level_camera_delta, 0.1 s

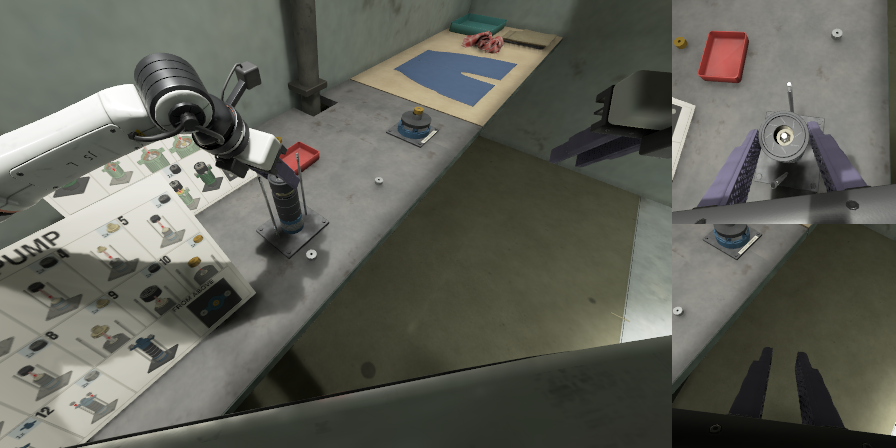R 386 247 331, 14 82 55, 97 1 -26, 28. L -117 345 392, 22 86 47, 91 0 -42, 57. Base. Camera 528, 0 79 61, 100 0 0

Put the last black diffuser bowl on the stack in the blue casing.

R500500500 L500512499500500500490 B500500500
